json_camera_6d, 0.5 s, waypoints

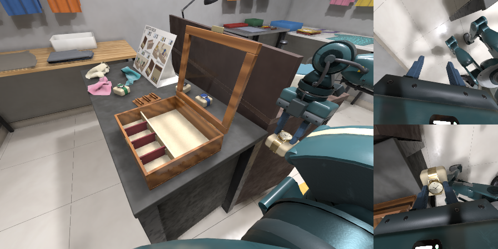R 282 29 447, -10 80 59, 52 55 -66, 37. L -366 142 154, 0 76 65, 96 17 -20, 56. Base. Head -34 40. Camera 442, 0 -77 -64
{"right": {"position": [0.282, 0.029, 0.447], "rotation": [0.852, -0.240, 0.466, 0.515, 0.546, -0.660], "gripper": 0.037}, "left": {"position": [-0.366, 0.142, 0.154], "rotation": [0.266, -0.621, 0.737, 0.964, 0.174, -0.201], "gripper": 0.056}, "base": [0.000, 0.000, 0.000], "head": [-0.600, 0.699]}

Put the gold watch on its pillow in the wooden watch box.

{"right": {"position": [0.282, 0.029, 0.447], "rotation": [0.852, -0.240, 0.466, 0.515, 0.547, -0.660], "gripper": 0.031}, "left": {"position": [-0.366, 0.142, 0.154], "rotation": [0.266, -0.621, 0.737, 0.964, 0.174, -0.201], "gripper": 0.056}, "base": [-0.001, 0.018, -0.035], "head": [-0.600, 0.699]}
